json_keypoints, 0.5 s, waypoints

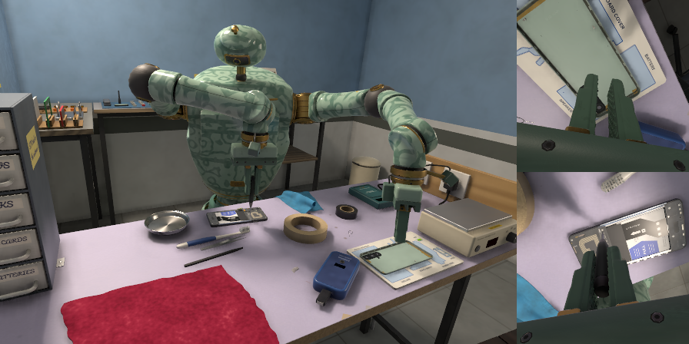R 527 26 96, 1 -1 -100, 15 -99 1, 11. L 712 343 71, 13 2 -99, 91 -40 11, 12. Base. Camera 1282 -34 419, -94 9 -34, 8 100 5
{"right": {"points": [525.8, 27.1, 216.1, 524.4, 41.0, 95.9, 529.0, 10.2, 96.3]}, "left": {"points": [696.3, 340.3, 190.3, 726.3, 336.1, 73.1, 697.2, 349.0, 69.6]}, "base": [0.0, 0.0, 0.000]}

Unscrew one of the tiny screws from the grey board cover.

{"right": {"points": [526.1, 27.4, 217.0, 535.4, 31.8, 97.0, 519.1, 20.3, 97.0]}, "left": {"points": [696.4, 340.3, 189.9, 726.4, 336.1, 72.7, 697.3, 349.0, 69.1]}, "base": [0.0, -0.1, 0.000]}
